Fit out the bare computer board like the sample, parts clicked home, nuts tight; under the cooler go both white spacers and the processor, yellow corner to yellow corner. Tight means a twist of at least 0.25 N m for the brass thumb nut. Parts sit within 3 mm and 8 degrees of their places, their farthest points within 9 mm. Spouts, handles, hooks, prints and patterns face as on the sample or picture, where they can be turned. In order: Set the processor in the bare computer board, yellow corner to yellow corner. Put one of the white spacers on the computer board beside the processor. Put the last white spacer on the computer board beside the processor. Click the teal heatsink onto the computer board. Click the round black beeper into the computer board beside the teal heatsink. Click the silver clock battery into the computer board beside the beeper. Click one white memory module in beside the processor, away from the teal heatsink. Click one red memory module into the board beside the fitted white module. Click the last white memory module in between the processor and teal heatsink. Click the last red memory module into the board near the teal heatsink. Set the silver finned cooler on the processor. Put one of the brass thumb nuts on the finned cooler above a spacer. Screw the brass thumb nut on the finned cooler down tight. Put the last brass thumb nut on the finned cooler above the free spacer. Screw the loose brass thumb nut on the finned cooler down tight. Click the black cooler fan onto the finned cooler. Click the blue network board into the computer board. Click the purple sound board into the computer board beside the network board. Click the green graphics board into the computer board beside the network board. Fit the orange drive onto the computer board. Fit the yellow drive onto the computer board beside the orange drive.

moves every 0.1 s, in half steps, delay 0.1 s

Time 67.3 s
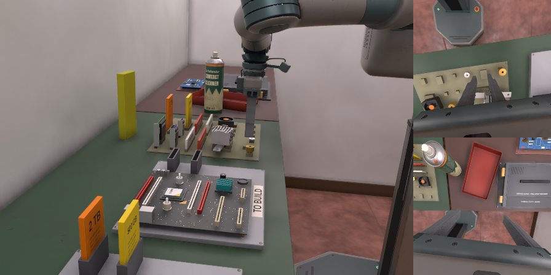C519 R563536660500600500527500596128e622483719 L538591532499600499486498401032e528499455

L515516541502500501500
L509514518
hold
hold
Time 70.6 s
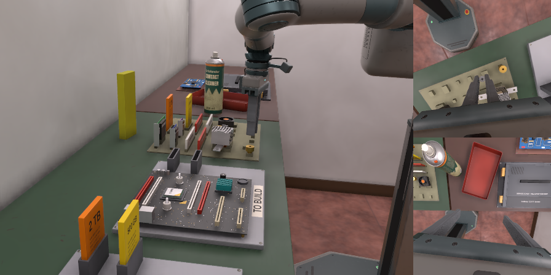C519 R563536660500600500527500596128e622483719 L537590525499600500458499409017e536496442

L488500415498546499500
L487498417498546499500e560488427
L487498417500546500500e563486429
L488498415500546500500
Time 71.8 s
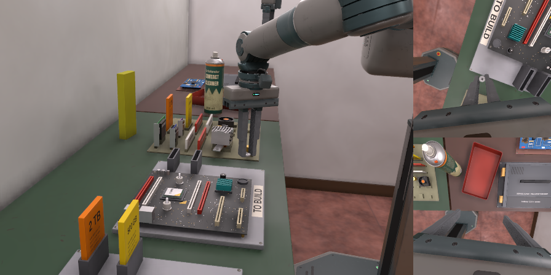C519 R563536660500600500527500596128e622483720 L530590483500600500406500466017e568495412

L487498417500546500500
L486500418499546502500
L487500421497546501500
L490504427498544499500
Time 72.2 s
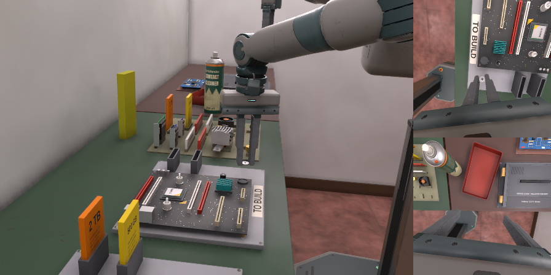C519 R563536660500600500527500596128e622483720 L527590467500600501400500496017e582497405

L494510445498532499500
L498518465500518500500
L499514484
hold
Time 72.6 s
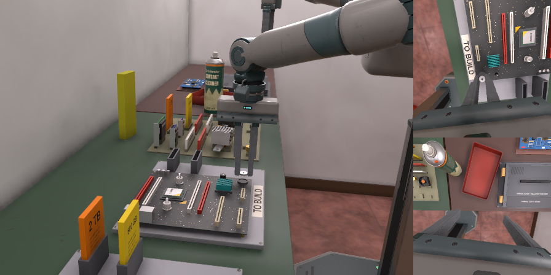C519 R563536660500600500527500596128e622483719 L526592458501600500401501513017e585497403

L502500501500502500500
hold
hold
hold
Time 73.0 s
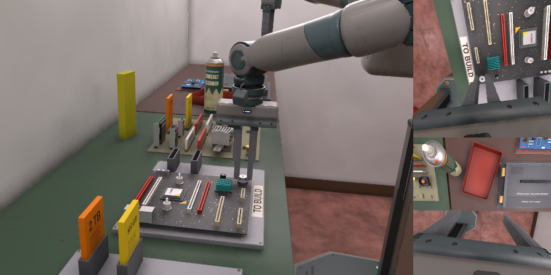C519 R563536660500600500527500596128e622483719 L526593457501600500401501515017e585497403

hold
hold
hold
L503498504
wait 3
L503500499499500502500
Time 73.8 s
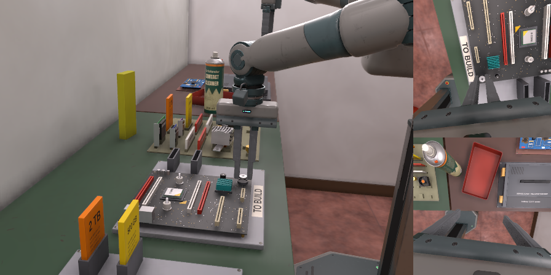C519 R563536660500600500527500596128e622483719 L526593458501600500401501515017e585497403

L501502498
L503506499
L503508499
L503508499
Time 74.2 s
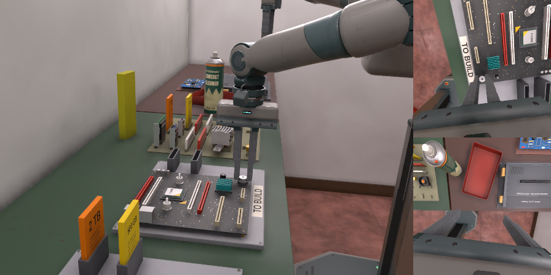C519 R563536660500600500527500596128e622483719 L526594458500600500401500515017e585497403

L502506501
L502504501
hold
hold
hold
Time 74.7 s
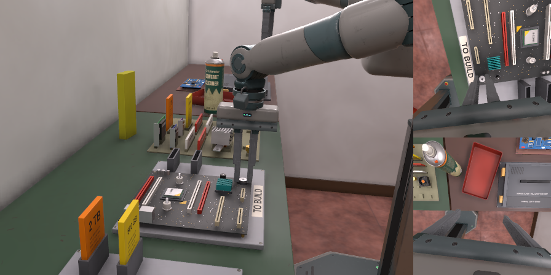C519 R563536660500600500527500596128e622483719 L526595457500600500401500515017e585498403

L502498501
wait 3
L502498501500500500511
L502500501
hold
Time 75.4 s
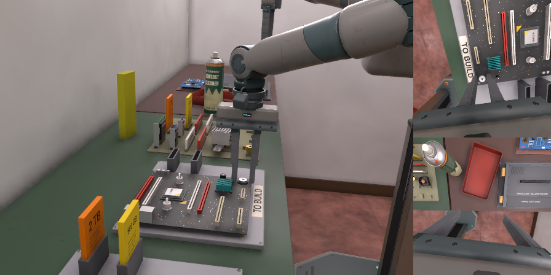C519 R563536660500600500527500596128e622483719 L526595457500600500401500515028e584498404

hold
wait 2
L502494501
L502486501
L502482501
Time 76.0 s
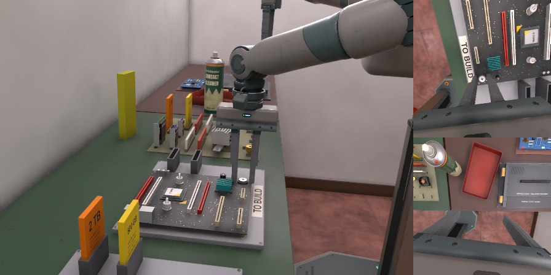C519 R563536660500600500527500596128e622483719 L526594457500600500401500515028e585498403

L502484501
hold
hold
hold
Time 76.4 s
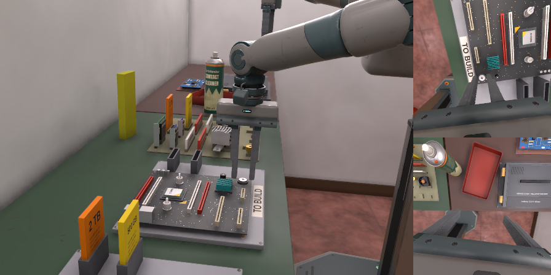C519 R563536660500600500527500596128e622483719 L526593458500600500401500515028e585497403

L502498501500498500472
hold
hold
hold
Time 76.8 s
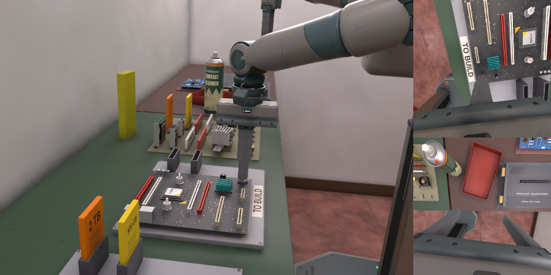C519 R563536660500600500527500596128e622483719 L526593458500600500401500514000e585497403

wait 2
L502504501
L502508501
L502512501
L502514501
L504516502
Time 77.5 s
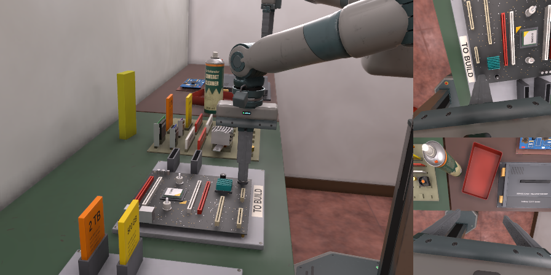C519 R563536660500600500527500596128e622483719 L525594458500600500401500514000e584497404

L504522500
L504526500
L503530499
L503534499
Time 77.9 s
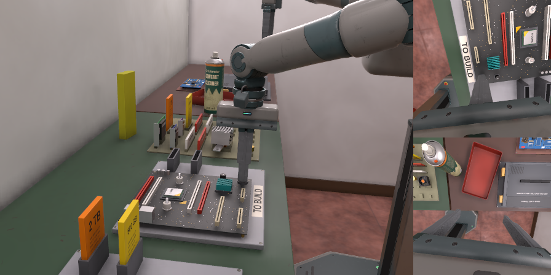C519 R564536660500600500527500596128e622483719 L525594458499600500401499514000e584497404

L503536499
hold
L504536500
hold
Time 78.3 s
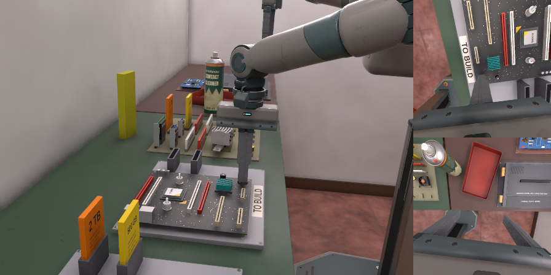C519 R564536660500600500527500596128e622483719 L525594458499600499401500514000e583497404

hold
L504528500
L504516500
L504502500
L504488502
L504486502
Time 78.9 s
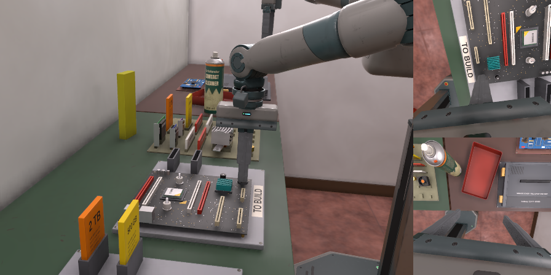C519 R563536660500600500527500596128e622483719 L525594458500600499401500514000e584498404

hold
hold
hold
hold
